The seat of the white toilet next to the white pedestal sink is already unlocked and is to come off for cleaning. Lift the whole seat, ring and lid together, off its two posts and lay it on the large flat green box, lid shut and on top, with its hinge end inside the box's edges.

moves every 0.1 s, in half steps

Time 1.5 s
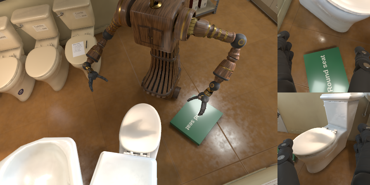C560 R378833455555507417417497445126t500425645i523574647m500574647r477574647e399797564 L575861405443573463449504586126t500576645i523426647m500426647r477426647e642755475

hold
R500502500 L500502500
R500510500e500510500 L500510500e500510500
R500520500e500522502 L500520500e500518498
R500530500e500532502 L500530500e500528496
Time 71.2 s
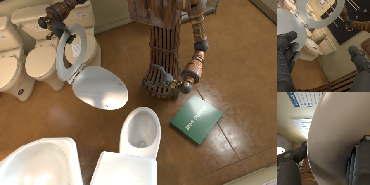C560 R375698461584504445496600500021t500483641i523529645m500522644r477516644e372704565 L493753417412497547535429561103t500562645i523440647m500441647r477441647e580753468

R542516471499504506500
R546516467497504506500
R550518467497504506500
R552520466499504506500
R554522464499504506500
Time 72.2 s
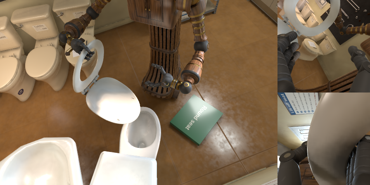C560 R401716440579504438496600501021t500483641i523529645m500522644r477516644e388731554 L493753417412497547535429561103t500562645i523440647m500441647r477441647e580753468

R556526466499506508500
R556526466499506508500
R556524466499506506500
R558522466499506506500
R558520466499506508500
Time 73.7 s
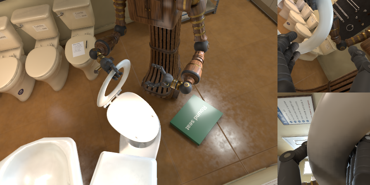C560 R443737411569503428496600500021t500483641i523529645m500522644r477516644e437757529 L493753417412497547535429561103t500562645i523440647m500441647r477441647e580753468

R534498486
R532498488501502506500
R527496489
R523494491499502508500
R521494494499502508500
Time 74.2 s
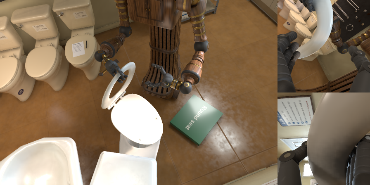C560 R451739407568503427496600500021t500483641i523529645m500522644r477516644e447757525 L493753417412497547535429561103t500562645i523440647m500441647r477441647e580753468

R519494496
R514492498
R512492497
R510492499499502506500
R510492501
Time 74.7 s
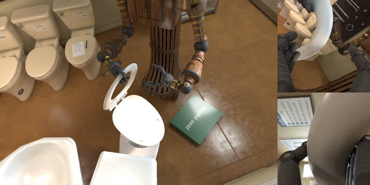C560 R454740405567503426496600500021t500483641i523529645m500522644r477516644e452757523 L493753417412497547535429561103t500562645i523440647m500441647r477441647e580753468

R506490503501500506500
hold
R502490504
hold
hold
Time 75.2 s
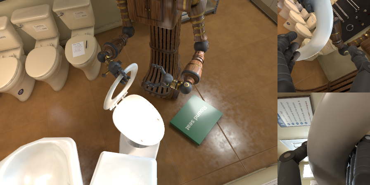C560 R454740405567503426496600501021t500483641i523529645m500522644r477516644e453757523 L493753417412497547535429561103t500562645i523440647m500441647r477441647e580753468

hold
hold
R501490506 L499496506
hold
hold
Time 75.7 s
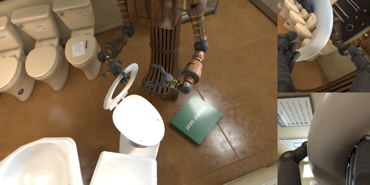C560 R454740405567503426496600501021t500483641i523529645m500522644r477516644e453757523 L493753417412497547535429561103t500562645i523440647m500441647r477441647e580753468

hold
L488504515498500502500
L471508525497498506500
R500490504 L460508532497496508500
L458506533495496507500
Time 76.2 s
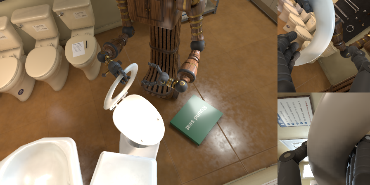C560 R454740405567504426496600501021t500483641i523529645m500522644r477516644e453757523 L486755422411494546537432563103t500562645i523440647m500441647r477441647e575755473

L458504531495496506500
L458504529497496506500
L459502527497498506500
L459498525498498504500
L461496524
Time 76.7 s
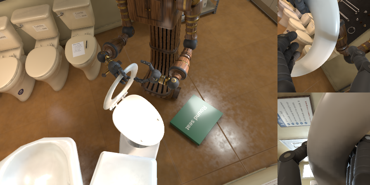C560 R454740405567504426496600501021t500483641i523529645m500522644r477516644e453757523 L473756429410491543538435565103t500562645i523440647m500441647r477441647e564758481

L463494522
L465492522
L467492520
L467494520
L468494518t500495500i500503500m500503500r500503500
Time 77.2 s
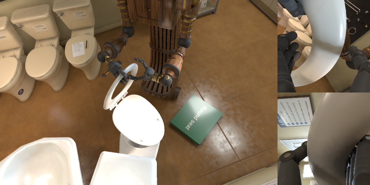C560 R454740405567504426496600501021t500483641i523529645m500522644r477516644e453757523 L463755434410491543538435565103t500562645i523440647m500441647r477441647e554758486

L472494519t500494500i500504500m500504500r500504500
L474494517t500495500i500504500r500504500
L476494515i500504500m500504500r500504500
L480494516t500498500i500504500m500504500r500504500
L482494514t500498500i500504500m500504500r500504500
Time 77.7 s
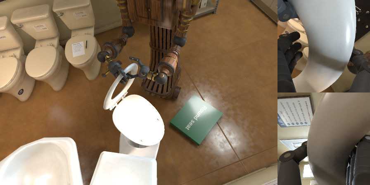C560 R454740405567504426496600501021t500483641i523529645m500522644r477516644e453757523 L456754437410491543538435565092t500556645i523446647m500447647r477447647e546758490

L487496511t500497500i500504500m500504500r500504500
L493496507t500497500i500504500m500504500r500505500
Lt500496500i500504500m500504500r500505500
Li500505500m500504500r500505500
Lt500496500i500505500m500504500r500505500
Lt500496500i500505500m500504500r500505500
L502498504t500496500i500505500m500505500r500505500
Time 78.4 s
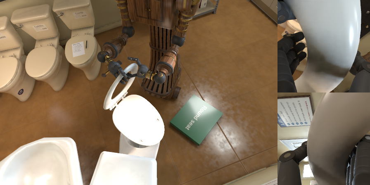C560 R454740405567504426496600501021t500483641i523529645m500522644r477516644e453757523 L454754438410491543538435565078t500550645i523455647m500454647r477456647e544758491

Lt500496500i500505500m500505500r500505500
Lt500496500i500505500m500505500r500505500
Lt500496500i500505500m500505500r500505500
Lt500496500i500505500m500505500r500505500
Lt500495500i500505500m500505500r500505500
Lt500495500i500505500m500505500r500505500
Lt500495500i500505500m500505500r500505500
Lt500495500i500505500m500505500r500505500
Lt500495500i500505500m500505500r500505500
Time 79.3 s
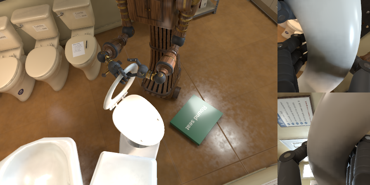C560 R454740405567504426496600501021t500483641i523529645m500522644r477516644e453757523 L454754438410491543538435565055t500540645i523468647m500467647r477469647e544758491

Lt500495500i500505500m500505500r500505500
Lt500495500i500505500m500506500r500505500
Lt500495500i500506500m500506500r500505500
Lt500495500i500506500m500506500r500505500
Lt500495500i500506500m500506500r500505500
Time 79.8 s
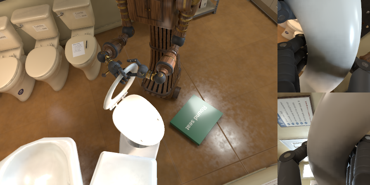C560 R454740405567504426496600501021t500483641i523529645m500522644r477516644e453757523 L454754438410491543538435566040t500533645i523476647m500476647r477476647e544758491

Lt500495500i500506500m500506500r500501500
Lt500495500i500506500m500506500r500499500
Lt500495500i500506500m500506500
Lt500495500i500506500m500506500
Lt500495500i500506500m500506500
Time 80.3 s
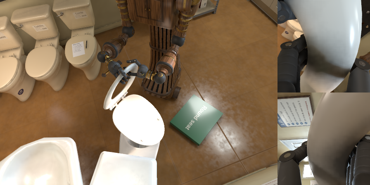C560 R454740405567504426496600501021t500483641i523529645m500522644r477516644e453757523 L454754438410491543538435565025t500527645i523485647m500484647r477475647e544758491

Lt500495500i500506500m500506500
Lt500495500i500506500m500506500
Lt500495500i500506500m500501500
Lt500497499i500502499m500503499r500503499
Lt500489496i500506497m500508497r500507498
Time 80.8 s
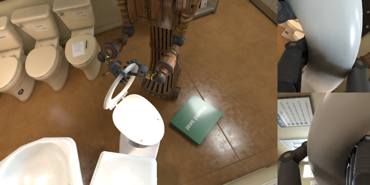C560 R454740405567504426496600501021t500483641i523529645m500522644r477516644e453757523 L454754438410491543538435565016t500521645i523490647m500488647r477476646e544758491

Lt500481492i500510495m500513495r500511497
Lt500484493m500512495
Lt500487495i500510496m500512495r500509498
Lt500492498i500510496m500512495r500509498
Lr500510498
Lt500492499m500512496
Lt500491498
Li500510496r500510497
Lt500490497
Lm500512495
hold
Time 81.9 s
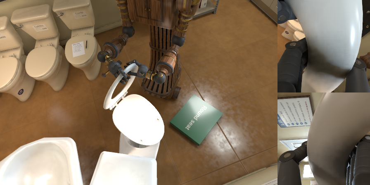C560 R454740405567504426496600501021t500483641i523529645m500522644r477516644e453757523 L454754438410491543538435566002t500512640i523494644m500492645r477482644e544758491

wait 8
Lt500491498r500510497
hold
hold
R502496504500500500500t500502499i500493500m500497500
R500496502t500501500i500499500m500499500
R500494500502500502500t500499500i500501500m500501500r500501500 L502494502502500500500
R498492500504502500500
R496492498506502501500t500498500i500498500m500500499r500502500 L502492502500500500500
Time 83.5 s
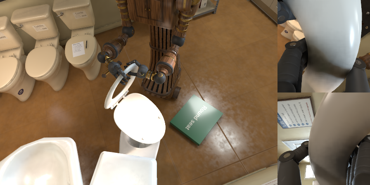C560 R454740404567502425499600503026t500482641i523534645m500526645r477518644e452757523 L454754438410491543538433564002t500512641i523494644m500493644r477483644e544758490

R494494497508502501500t500499500m500498500 L502490502500502500500
R492494497508502499500t500488502i500504501m500506501r500512501 L502490500500500498500
R493494495510502499500t500487502i500502501 L502490500500500498500t500492499i500511496m500512496
R491494493510504499500t500485502i500507501m500510501r500517501 L502488498500500498500
R491496493510504497500i500503501m500507501r500513501 L502486498500500496500
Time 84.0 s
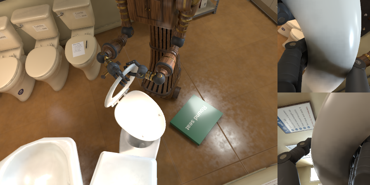C560 R452740403565503424505600508044t500472643i523542646m500534645r477529645e451756522 L454753437411491545538429560003t500513641i523493644m500492645r477483644e543757488

R489498493512502497500t500491501i500504501m500508501r500511501 L502484498500500496500
R489500493512502497500t500492501i500503501m500507501r500504500 L500482496500500496500
R487502492512504497500 L500480496500500496500
R487504492515504496500t500495501i500500502m500503501r500500501 L500480496500500496500
R487504492515504496500i500498501 L501478494503500494500
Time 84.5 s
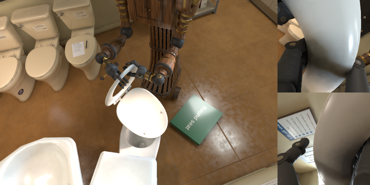C560 R449740399562506422514597519069t500460645i523553646m500546647r477541646e449756520 L453751435412493548535423553003t500513642i523493645m500492645r477483644e542757485

R487506492515504496500t500496500i500498501m500502500r500502500 L499476492503500492500
R485506492515504496500i500496501m500501500r500502500 L499476492503500492500
R485508494515502496500t500496500i500498501m500501500r500504500 L497476492503500492500
R485510494513502493500i500497501r500503500 L497476492503500492500
R485512494515504494500t500496500i500498501m500501500r500503500 L497476492505502493500
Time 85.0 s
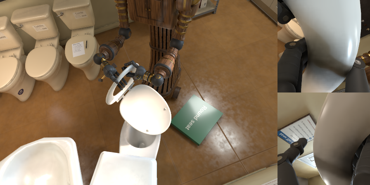C560 R445741396560509421523593529075t500455645i523554647m500548647r477545647e446755518 L452748432413495549530416545003t500513642i523493645m500492645r477482644e540756481

R487514494515504494500i500498500m500500499 L495470491505502491500t500487494i500510497m500510496r500508499
R487512494513504493500t500496500i500501500r500503500 L495470489505502491500
R487510494513504493500 L495472489507502491500
R489510495513504493500t500496500i500502499m500502500r500504500 L493478491507504489500
R489510495511504491500i500499499 L493478489505504489500
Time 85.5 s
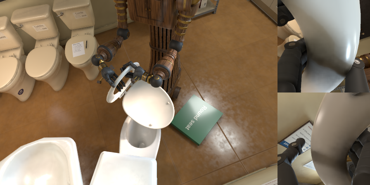C560 R441745393558515420531587539080t500451645i523554647m500548646r477548647e443754516 L450744429415496552525410534000t500508638i523491646m500490645r477480646e538755476

R488510497511504491500t500496500m500503501r500504500 L493480489506504487500
R488510497511504493500i500498500m500502500 L495482489506504485500
R490508497511504493500t500496500i500501500m500503500r500503500 L495484491508504483500
R490508497509504493500i500501500 L495486491508504483500t500494499r500511497
R490508497509504493500t500496500i500503500m500504500r500504500 L493486491510504483500
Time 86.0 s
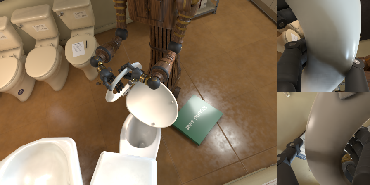C560 R437748391556519419539580546088t500446645i523553647m500552647r477552647e441754514 L448742425417499555518405526000t500507638i523491646m500490645r477478646e535753470

R490508497509504493500i500502500 L493484491512504483500
R492508499509504493500t500497500i500502500m500503500 L493486493512504483500
R492508499509504493500 L495488493512504483500
R492506499507502495500i500501500 L495488493512504483500
R492506499507502495500 L495488493510502483500
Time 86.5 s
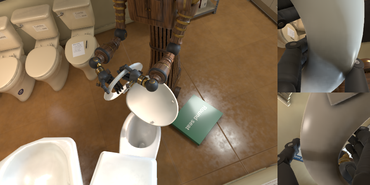C560 R434751390555522419546573551095t500443645i523555647m500556647r477555647e439753513 L446741423419500558510402515001t500507639i523493645m500489645r477475646e532751465

R494506499507502495500 L495488493510502483500
R496504502504502496500 L496490496510504483500
R496504502504502496500 L498490498510504483500
R496504502504502496500 L498490498510502483500
R498502502504502498500 L498490498510502483500
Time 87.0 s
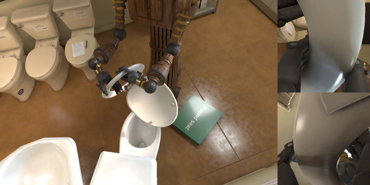C560 R432753389554524420550568554095t500443645i523555647m500556647r477555647e437752513 L445740421420501560505400508001t500507639i523493645m500489645r477473646e531749461

R498502502502502498500 L498492498510502485500
R500500502502502498500 L498492500508500487500
hold
L502490502505500489500
R502498504
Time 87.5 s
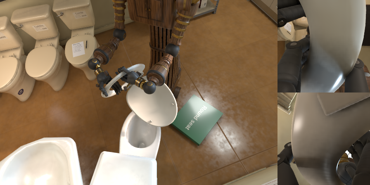C560 R432754389554525419552566555095t500443645i523555647m500556647r477555647e437752513 L444740420421501561502400504001t500507639i523494645m500489646r477472646e530749460

hold
hold
hold
R500496502t500491500i500508500m500508500r500509500 L500490502505500489500
R500494502t500490500i500511500m500510500r500511500
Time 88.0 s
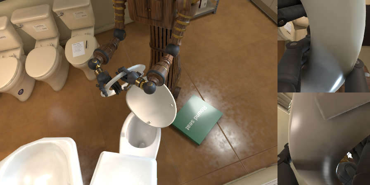C560 R431754389554525419552566555099t500441645i523557647m500558647r477557647e437752512 L444740420421501561501400504001t500507639i523494645m500489646r477472646e530749460

R500494502t500491500
L502492504
Ri500501500
R502496504
R494494513
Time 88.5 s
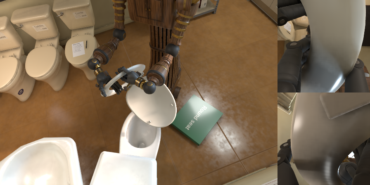C560 R431754389554525419552566555115t500433645i523566647m500565647r477566647e437752512 L444740420421501561501400504001t500507639i523494645m500489646r477472646e530749460

R487490525
R484488530
R482488534
R480486536
R478486538
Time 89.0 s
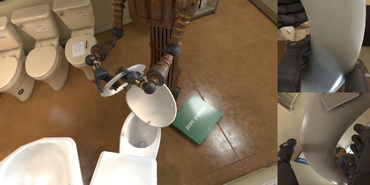C560 R426752396553525419552566555115t500432645i523566647m500565647r477566647e432753519 L444740420421501561501400504001t500507639i523494645m500489646r477472646e530749460

R477486542
R475484545
R472484549498498502500
R470482553493496507500 L502490502503502490500
R469480559488496513500 L502490502
